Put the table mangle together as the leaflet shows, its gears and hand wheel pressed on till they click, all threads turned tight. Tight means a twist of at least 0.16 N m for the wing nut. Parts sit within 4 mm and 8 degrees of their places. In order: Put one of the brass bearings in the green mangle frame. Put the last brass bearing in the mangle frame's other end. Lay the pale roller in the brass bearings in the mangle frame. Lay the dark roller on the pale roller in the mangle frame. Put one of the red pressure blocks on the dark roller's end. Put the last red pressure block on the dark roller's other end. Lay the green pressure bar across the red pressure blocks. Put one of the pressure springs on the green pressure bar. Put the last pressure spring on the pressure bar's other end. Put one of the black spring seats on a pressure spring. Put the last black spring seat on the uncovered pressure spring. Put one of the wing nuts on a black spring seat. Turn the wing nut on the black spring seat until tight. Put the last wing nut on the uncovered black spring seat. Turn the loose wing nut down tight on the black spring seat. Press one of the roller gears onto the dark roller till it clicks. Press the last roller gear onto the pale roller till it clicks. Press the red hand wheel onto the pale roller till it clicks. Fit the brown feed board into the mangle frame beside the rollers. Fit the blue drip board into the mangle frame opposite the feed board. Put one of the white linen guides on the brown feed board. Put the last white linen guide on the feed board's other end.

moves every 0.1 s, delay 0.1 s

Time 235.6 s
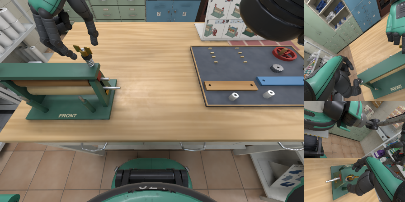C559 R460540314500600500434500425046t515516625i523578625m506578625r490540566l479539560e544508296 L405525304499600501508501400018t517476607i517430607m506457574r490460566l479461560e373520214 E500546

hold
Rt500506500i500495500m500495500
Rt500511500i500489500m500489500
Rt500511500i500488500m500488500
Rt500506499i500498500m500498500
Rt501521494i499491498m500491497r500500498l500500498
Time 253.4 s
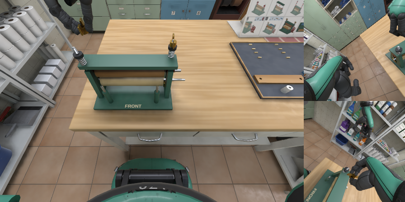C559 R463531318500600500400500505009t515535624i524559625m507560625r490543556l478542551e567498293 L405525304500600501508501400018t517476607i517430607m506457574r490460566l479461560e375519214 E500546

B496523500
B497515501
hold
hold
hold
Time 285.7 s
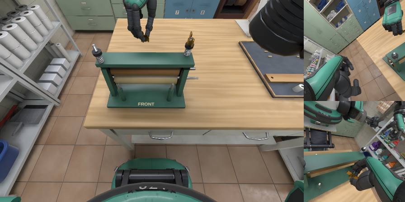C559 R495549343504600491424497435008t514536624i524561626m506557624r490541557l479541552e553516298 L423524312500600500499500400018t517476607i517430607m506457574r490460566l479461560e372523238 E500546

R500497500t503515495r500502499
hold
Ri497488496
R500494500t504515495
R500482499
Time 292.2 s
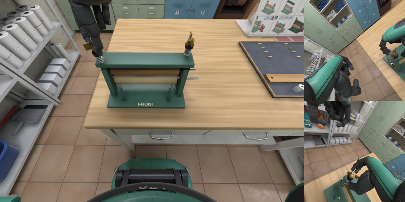C559 R466542317488599494447499585039t515520624i524575625m507574625r490540560l479540554e565476277 L423524312500600500499500400018t517476607i517430607m506457574r490460566l479461560e372523238 E500546

Rr500500502l501499503
R499499501
R496495505r500500502l500500502
R492491509500499500500r500500502e496509509
R486493505500497500500l500500501e494514514
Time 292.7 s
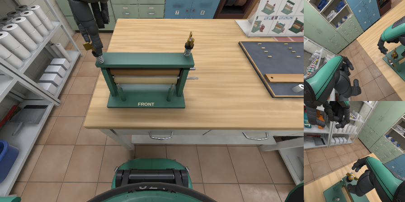C559 R465541318488599494447499585046t515516624i524577625m507577625r491540563l479539558e564476277 L423524312500600500499500400018t517476607i517430607m506457574r490460566l479461560e372523238 E500546

R482498501500494500500r500500502l500500501
R481499502501493500500
R482500508501493500500
R488500514501493500500
R494500518501493500500
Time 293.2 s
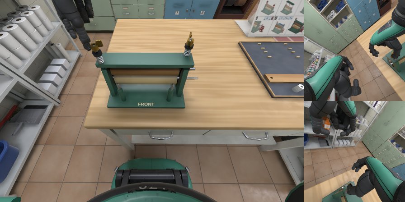C559 R456540322490599493438499578050t514512624i524577625m507577625r491540566l479539559e559483284 L423525313500600500499500400018t517476607i517430607m506457574r490460566l479461560e372524239 E500546

R503500518501493500500t500506500
R510500516501493500500t499507500
R517500509501493501500t497506500
R520500502501493501500
R519500493501493500500t495500500e520501498
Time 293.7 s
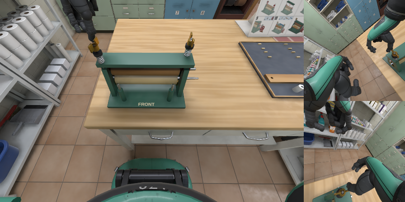C559 R459540328490599493428498570042t518520624i524577625m507577625r491540566l479539559e561489288 L423525313500600500499500400018t517476607i517430607m506457574r490460566l479461560e373523238 E500546

R515500486500492499500t496497500
R507500481500492499500t497496500
R500500479500493500500t499495501
R492500481501493500500t500494501
R486500484501493500500t501494501
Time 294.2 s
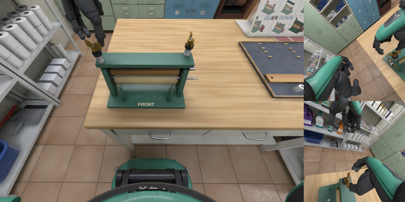C559 R463540321492599493420497560043t512520624i524577625m507577625r491540566l479539559e569489287 L423525312500600500499500400018t517476607i517430607m506457574r490460566l479461560e372523238 E500546

R481500490500493500500t503495500
R479500497500493500500t505497500
R481500505500493500500t506500500e480506506
R485499512501493500500t506504500
R493499517501493500500t504508500
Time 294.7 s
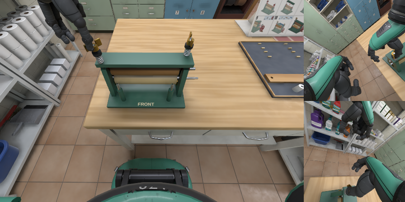C559 R454540319493600493413498549055t515508625i524577625m507577625r491540566l479539559e562492289 L423524312500600500499500400018t517476607i517430607m506457574r490460566l479461560e372523239 E500546

R500500519501493500500t501510499
R509500517501493501500t497511499
R516500513501493500500t494509499
R520500505501493500500t493504500
R520501497501493500500t493500500
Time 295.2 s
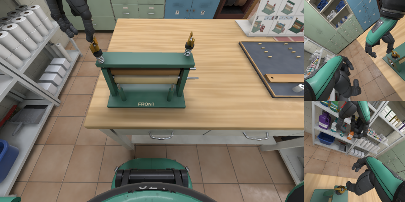C559 R456539325494600493408497538042t521521624i524577625m507577625r491540566l479539559e561498292 L423524312500600500499500400018t517476607i517430607m506457574r490460566l479461560e373523238 E500546

R516501488501492500500t494496500
R511500482500492500500t496494501e513500498
R503500480500493499500t498493501
R495500479501493499500t500493501
R487500482501493500500t502494501
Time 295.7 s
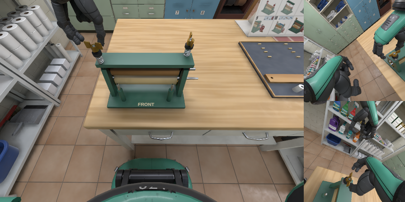C559 R462540318495600494403497524043t510520624i524577625m507577625r491540566l479539559e568499292 L423525313500600500499500400018t517476607i517430607m506457574r490460566l479461560e372523238 E500546

R483500488500493500500t504495501
R480500496500493500500t506498500
R481500503500493500500t507502500
R485500510501493500500t506506500
R490500516501493500500t503510500
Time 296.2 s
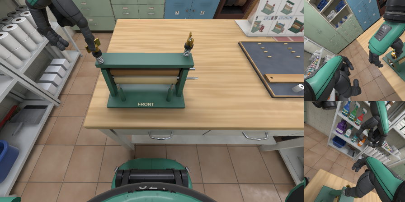C559 R454540316497600494401497511056t517506625i524577625m507577625r491540566l479539559e560501294 L423525313500600500499500400018t517476607i517430607m506457574r490460566l479461560e372523239 E500546

R498501519501493501500t498512500
R506501520501493501500t493513499
R515501515501492500500t491510499e504505502
R520501508501492500500t490503499
R521500499501493500500t492499500
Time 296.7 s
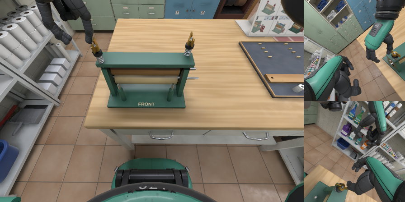C559 R456540322498600495400497498039t519524623i524577625m507577625r491540566l479539559e557505296 L423524312500600500499500400018t517476607i517430607m506457574r490460566l479461560e373523238 E500546

R519500491501493500500t494495500
R513500484501493500500t497493501
R506500480500493500500t500492501
R497500479500493499500t502492501
R490500481500493499500t504494501
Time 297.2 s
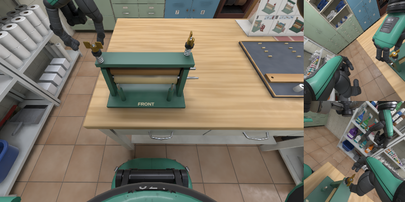C559 R462540316498600496401497485043t509519624i524577625m507577625r491540566l479539559e564507295 L423524312500600500499500400018t517476607i517430607m506457574r490460566l479461560e372523238 E500546

R484500486500492500500t506496501e485497500
R481500493500493500500t507500501e479500501
R481500501501493500500t507504501e477503501
R483501508501493500500t505508500e476505501
R489500515501493500500t500511500e479504500
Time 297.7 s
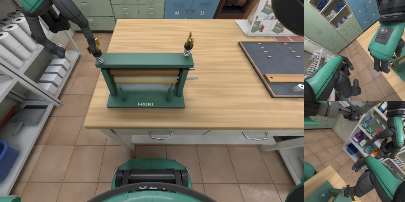C559 R455540312499600497404498473056t517507625i524577625m507577625r491540566l479539559e555508296 L423525313500600500499500400018t517476607i517430607m506457574r490460566l479461560e372524239 E500546

R496501519501493500500t494512499e484505500
R505501520501493501500t489512499e492504501
R512501517501492501500
R519501512501492500500t488501500
R522501503501493500500t490496500
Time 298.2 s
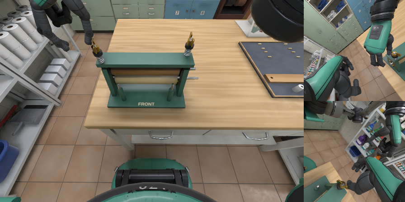C559 R456540319499600498409499460037t519525623i524577625m507577625r491540566l479539559e550509297 L423525313500600500499500400018t517476607i517430607m506457574r490460566l479461560e373523238 E500546

R520501493501493500500t492493501
R516500485501493500500t496492501
R508500480500493499500t500492501
R501500480500493499500t503493501
R499500486t505495501
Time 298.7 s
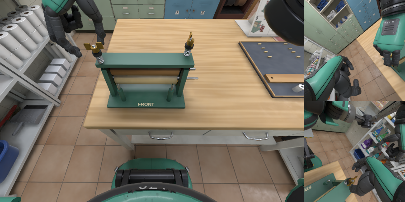C559 R463541313500600500414500448046t507517624i524577625m507577625r491540566l479539559e556511297 L423525313500600500499500400018t517476607i517430607m506457574r490460566l479461560e372523238 E500546

R500500494500498500500t507498501
R502500504t507501500
R503500509t507503500
R504499511t504503500e501498499
R504499509t501502500
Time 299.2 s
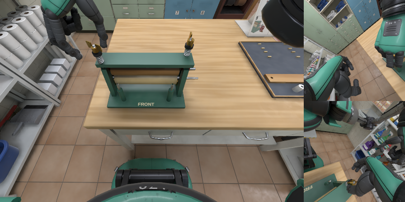C559 R464541314500600500416500446048t516514624i524577625m507577625r491540566l479539559e556512297 L423525313500600500499500400018t517476607i517430607m506457574r490460566l479461560e372523238 E500546

R504498509t499502500
R504499507
R502499505
hold
hold
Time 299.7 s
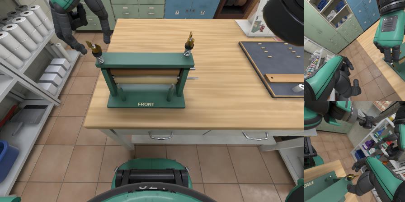C559 R465541317500600500416500446046t515516625i524577625m507577625r491540566l479539559e556511297 L423525312500600500499500400018t517476607i517430607m506457574r490460566l479461560e372523238 E500546

hold
R500500499500496500500t500505500i500495500m500496501
R500500499500491500500
R499499499500487500500t500505500i500495500m500495500
R499499498500485500500t500504500i500496500m500495500
R499500498500485500500t500505499m499497499
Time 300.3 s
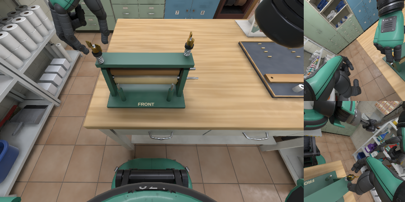C559 R465541317500600500421500439038t515520625i524573625m507574626r491540566l479539559e552512297 L423525312500600500499500400018t517476607i517430607m506457574r490460566l479461560e372523238 E500546

R499500499500486500500t501519495i499490498m499490497r499500498l500501499
R499500499500489500500t500502500i500498500m500498500r499500500l500500501e488494497
R499500499500492500500t501512497i499493498m500493498r500500499l500501499
Rt499491503i501504501m500504502r500500501l500500501
Rr500500501
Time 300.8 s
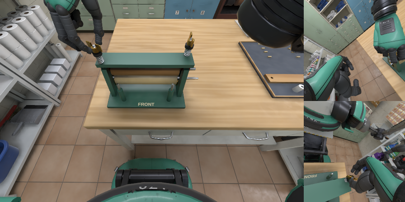C559 R465541316500600500439499421020t516531623i523565625m506566624r490540565l479539559e545511296 L423525313500600500499500400018t517476607i517430607m506457574r490460566l479461560e372523238 E500546

Rt499491502i501505501
R501499500
hold
hold
Rt500502500i500498500m500498500
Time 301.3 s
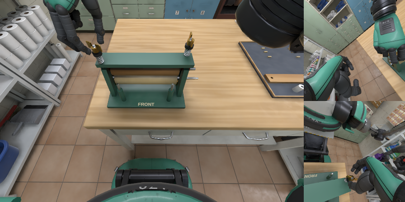C559 R465540316500600499439499421030t515524625i524569625m506569626r490540566l478539560e545511296 L423525313500600500499500400018t517476607i517430607m506457574r490460566l479461560e372523238 E500546

Rt501514497i499495499m500494498r500500499l501500499
Rt500503500i500498500m500497500r501500500l501500500
Rt501508498i499497499m500496498r500500499
Rt502519493i499490497m500490496r500500498l500500498
Rt500501500i500499500m500499500r499500500l500500501
Rt501509497i500496499m500496499r500500499l500500499
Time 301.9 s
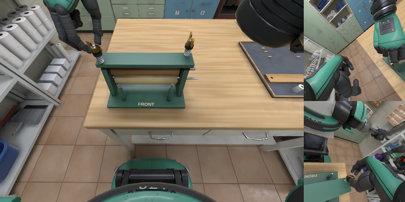C559 R465540316500600500439499421011t516536622i523563624m506562623r490540565l479539559e545511296 L423525313500600500499500400018t517476607i517430607m506457574r490460566l479461560e372523238 E500546

Rt499489503i501505502m500506503r500500502l500500501
R499500498501510500500t499488503r500500501
R499500498501529500500t500487503e531495503
R500500499500543500500t500496501
R500499499500547501500t500501499e544485496
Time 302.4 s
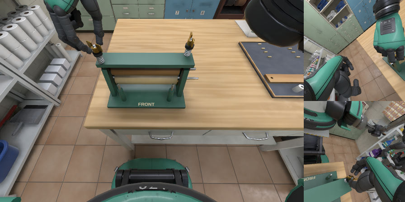C559 R465541316500600501426501433023t515527625i524564625m506565625r490540566l479539559e551511297 L423525313500600500499500400018t517476607i517430607m506457574r490460566l479461560e373523238 E500546

R499499498500548501500t500503499
R498499499500548501500e530469486
R497499499500548501500
R497499499500548501500t501502500
R498500499500548501500t502503500e495451473
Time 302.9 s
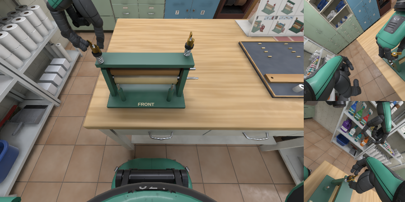C559 R464541316501600500401501513023t514527624i524564625m506565625r490540566l479539559e568498291 L423524313500600500499500400018t517476607i517430607m506457574r490460566l479461560e372523238 E500546

R498500500500548500500
R498499501501544500500t503503500
R498499501501537500500t504503500e478478484
R498500501501532500500e480490493
R498500501500529500500e479496498
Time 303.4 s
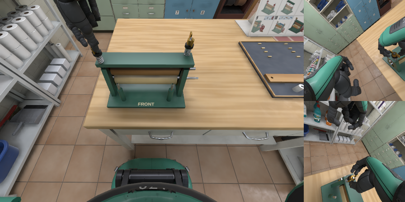C559 R463540317500600500439500579023t512528625i524564625m506566626r490540566l479539559e561478280 L423524312500600500499500400018t517476607i517430607m506457574r490460566l479461560e372523239 E500546

R498500500500529500500t506504499e478498499
R498500500500529499500t508504499m500498499e477502501
R499500501501529499500t509505499
R499500501500529499500t511505500m499496499
R499500500500523500500t512505500e478501498
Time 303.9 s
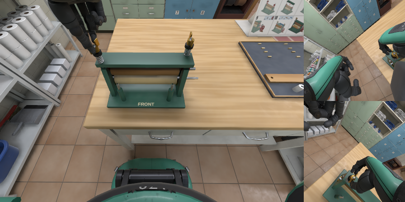C559 R463540317500600500486500599024t510527624i524564625m507567626r490540566l479539559e550477279 L423525312500600500499500400018t517476607i517430607m506457574r490460566l479461560e372523238 E500546

R499500500500512500500t514506500m498495499
R500500499500495499500t518506499m498494498e505507507
R501500499500476499500t520507499m498493498
R501500498500464500500t521507499m497492498
R500499498500459500500t518507499
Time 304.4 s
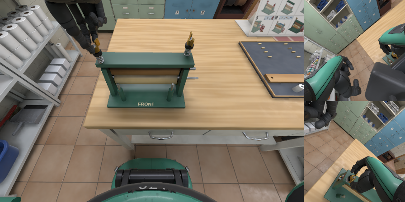C559 R463540317500600500489500599023t510527624i524564625m507567626r490540566l479539559e550480281 L423524312500600500499500400018t517476607i517430607m506457574r490460566l479461560e372523238 E500546

R498493498500467500500t515507498m498494498e527513509
R497482498500483501500e513502501
R497475498t508506498
R498475499t504506498m501499499
R500485500t491497501m501503501
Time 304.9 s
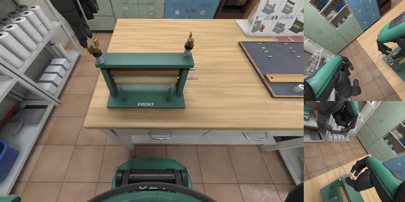C559 R463535316500600500446500584015t528533623i524564625m505561624r490540566l479539559e561484284 L423525313500600500499500400018t517476607i517430607m506457574r490460566l479461560e372523238 E500546

R501493500t488495501m501504501
Rt489495501
R500499500
hold
R507500501500501499500t499493500i500506500m500507500
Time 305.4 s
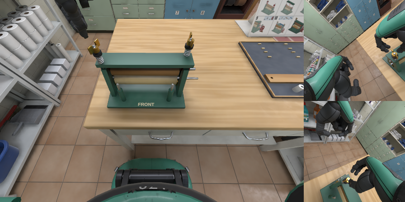C559 R463531316500600500447500585020t516530624i524564625m506564625r490540566l479539559e561483284 L423525313500600500499500400018t517476607i517430607m506457574r490460566l479461560e372523238 E500546

R521500504500502499500t500488500i500512500m500512500
R536500507501503499500t500486500i500514500m500514500e531501495
R548500510501504499500e540501491
R554500511501505498500e544504489
R556500511501505498500e543506487
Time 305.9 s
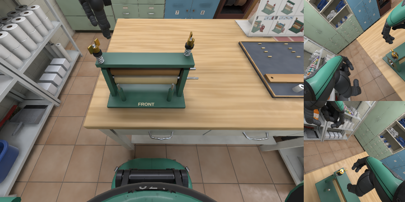C559 R476531319501600501450500587048t515516624i524578625m506578625r490540566l479539559e573483282 L423525312500600500499500400018t517476607i517430607m506457574r490460566l479461560e372523238 E500546

R556500510501505498500e543509485
R555499510500505498500e543511483
R556500511500504498500e539513482
R556500511500504498500e537514480
R555500511501505497500
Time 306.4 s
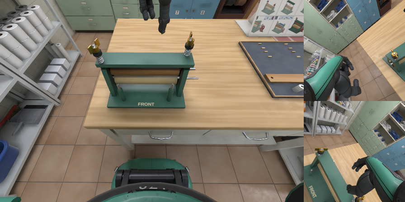C559 R506531325504600502458500591051t515514624i524579625m506579625r490540566l479539559e595489273 L423524312500600500499500400018t517476607i517430607m506457574r490460566l479461560e372523238 E500546

R555501511501505497500
R555501511500505498500
R556502512500505498500e527518477
R556503511501505498500e522516477
R555504511501505498500
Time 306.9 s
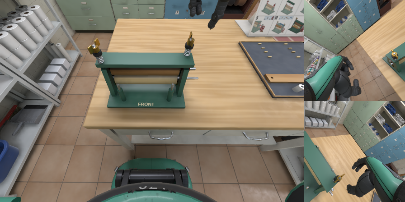C559 R535532330507600502466500594051t515514624i524579625m506579625r490540566l479539559e612498262 L423525312500600500499500400018t517476607i517430607m506457574r490460566l479461560e372523238 E500546

R554507511500505498500
R554511511500505497500
R554514511501505497500
R553516511501504498500
R552517511500504498500
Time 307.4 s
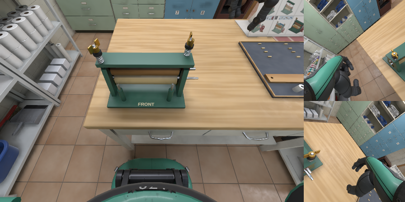C559 R562536335511599503474500597051t515514624i524579625m506579625r490540566l479539559e622509251 L423525313500600500499500400018t517476607i517430607m506457574r490460566l479461560e372523238 E500546

R552518511500505498500
R552519511501505498500
R552520510501505498500
R551520510500504498500
R552520510500504498500
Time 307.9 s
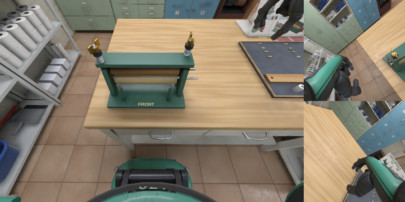C559 R592547341514599502483500599051t515514624i524579625m506579625r490540566l479539559e626519242 L423525313500600500499500400018t517476607i517430607m506457574r490460566l479461560e372523238 E500546

R552520511501505498500
R552520511501505498500e501503496
R551520511500505498500e500501499 Le500501501
R551519510500505498500e500500502
R551520511501504498500e500502505
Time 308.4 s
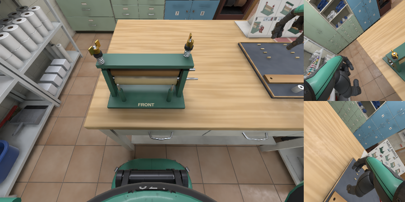C559 R620558347517599500491501600051t515514624i524579625m506579625r490540566l479539559e627522240 L423525313500600501499501400018t517476607i517430607m506457574r490460566l479461560e372524238 E500546

R551519512501504498500e499499508
R549519511500504498500e497497512
R546517510500504498500
R538514508501504498500
R528511506501503498500
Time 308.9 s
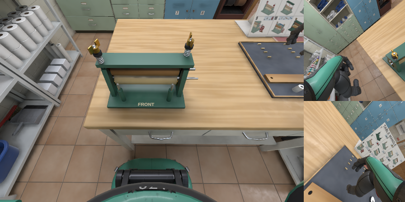C559 R646568351520598498498502600051t515514624i524579625m506579625r490540566l479539559e625521245 L423525313500600500499500400018t517476607i517430607m506457574r490460566l479461560e372524239 E500546

R517506504
hold
R501499501
hold
hold
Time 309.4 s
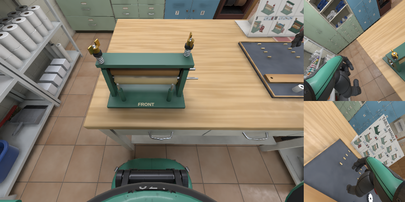C559 R655572353521598498501501600051t515514624i524579625m506579625r490540566l479539559e624521249 L423525313500600500499500400018t517476607i517430607m506457574r490460566l479461560e372524239 E500546

R500500500 B500497500
B500489500
B500477500
B500465500
B500456499
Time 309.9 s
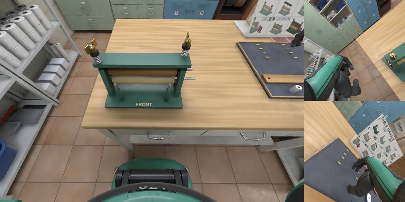C559 R655571353522597499501501600051t515514624i524579625m506579625r490540566l479539559e626521249 L423525313501600500499500400018t517476607i517430607m506457574r490460566l479461560e374524239 E500546

B500449499
B500444500
B500442500
B500444500
B500448500
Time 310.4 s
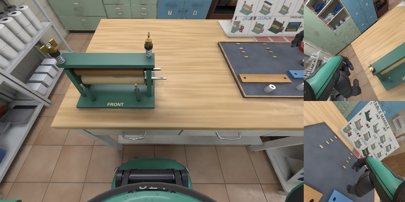C559 R655571353522598499501501600051t515514624i524579625m506579625r490540566l479539559e625521249 L423525313500600500499500400018t517476607i517430607m506457574r490460566l479461560e372524239 E500546

B500455500
B500465500
B500476500
B500488500
hold
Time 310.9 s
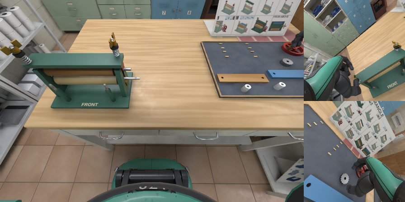C559 R655572353521598499501501600051t515514624i524579625m506579625r490540566l479539559e624521249 L423525313500600500499500400018t517476607i517430607m506457574r490460566l479461560e371524239 E500546

hold
hold
hold
hold
hold
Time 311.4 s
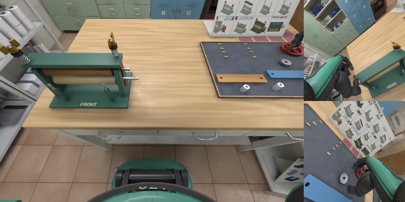C559 R655571353522598499501501600051t515514624i524579625m506579625r490540566l479539559e625521249 L423525313500600500499500400018t517476607i517430607m506457574r490460566l479461560e372524239 E500546

hold
R503512502
R507525504501500500500
R507531504
R503528502
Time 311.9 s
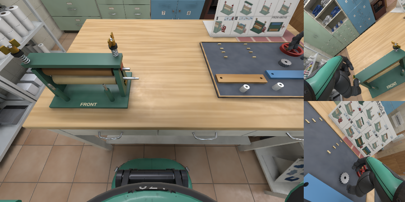C559 R656577354522598499501501600051t515514624i524579625m506580625r490540566l479539559e624522250 L423525313500600500499500400018t517476607i517430607m506457574r490460566l479461560e372524239 E500546

R500524500
R500520500
R500512500
hold
hold
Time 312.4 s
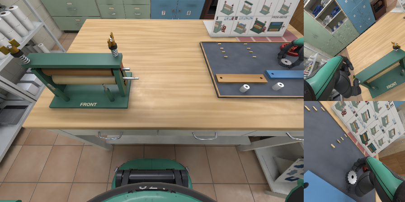C559 R657588355522598499501500600051t515514624i524579625m506579625r490540566l479539559e623525252 L423525313500600500499500400018t517476607i517430607m506457574r490460566l479461560e372524239 E500546

hold
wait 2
Rt500506500i500495500m500496500
hold
Ri500495500m500496500
Rt500499500i500495500m500496500
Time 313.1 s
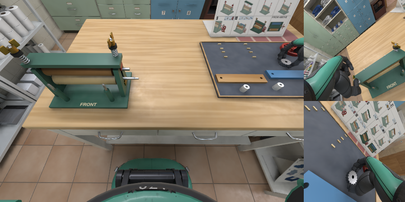C559 R657588355522598499501500600043t515518624i524575625m506576625r490540566l479539559e623525252 L423525313500600500499500400018t517476607i517430607m506457574r490460566l479461560e372524239 E500546

Ri500496500m500496500
Ri500496500m500496500
Ri500501500m500496500
Ri500501500m500496500
Rm500499500
